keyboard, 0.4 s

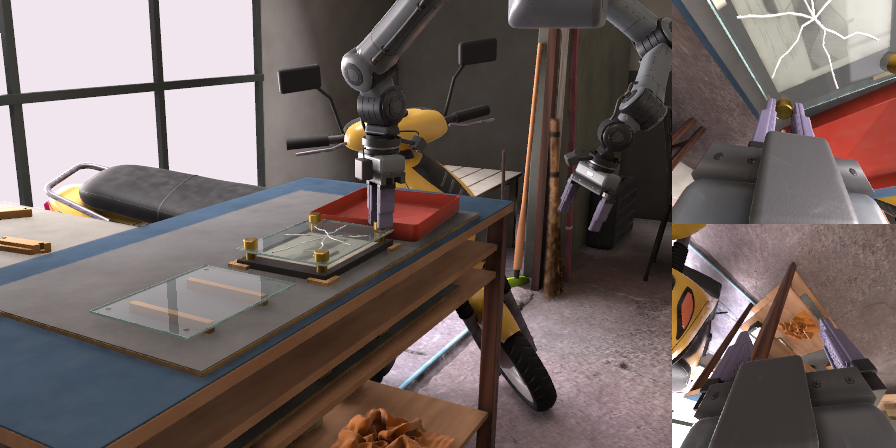R 577 427 1698, -28 95 11, 43 23 -87, 94. L 81 335 1313, 0 100 0, -41 0 91, 24. Base. Camera 1260, 0 25 97, 100 0 0

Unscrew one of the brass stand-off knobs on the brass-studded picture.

L> f5 z15
